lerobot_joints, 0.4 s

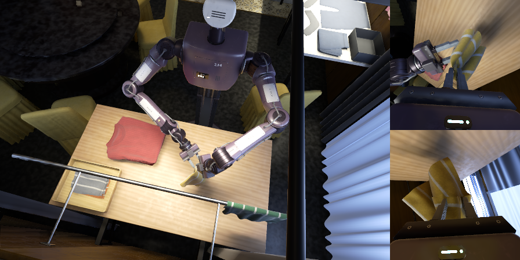R joints 34 39 -76 100 -3 -17 61, 501 41 1027, 54 69 -48, -69 69 20, 38. L joints 87 24 -97 72 -71 23 79, 534 41 1120, -17 -40 -90, 84 41 -34, 8. Torso joints 940. Base. Camera 905 52 2265, -45 -6 -89, -21 98 4
{"right_j1.pos": 34.0, "right_j2.pos": 39.1, "right_j3.pos": -76.2, "right_j4.pos": 100.0, "right_j5.pos": -3.1, "right_j6.pos": -16.5, "right_j7.pos": 61.1, "right_grip.pos": 34, "left_j1.pos": 87.3, "left_j2.pos": 24.3, "left_j3.pos": -96.5, "left_j4.pos": 72.2, "left_j5.pos": -70.6, "left_j6.pos": 23.0, "left_j7.pos": 79.3, "left_grip.pos": 7, "t1.pos": 939.9, "forward.pos": 0.0, "left.pos": 0.0, "turn_left.pos": 0.0}

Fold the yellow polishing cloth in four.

{"right_j1.pos": 34.1, "right_j2.pos": 38.7, "right_j3.pos": -76.2, "right_j4.pos": 99.5, "right_j5.pos": -3.3, "right_j6.pos": -16.4, "right_j7.pos": 61.2, "right_grip.pos": 28, "left_j1.pos": 87.3, "left_j2.pos": 24.4, "left_j3.pos": -96.5, "left_j4.pos": 72.2, "left_j5.pos": -70.6, "left_j6.pos": 23.0, "left_j7.pos": 79.4, "left_grip.pos": 4, "t1.pos": 939.9, "forward.pos": 0.0, "left.pos": 0.0, "turn_left.pos": 0.0}
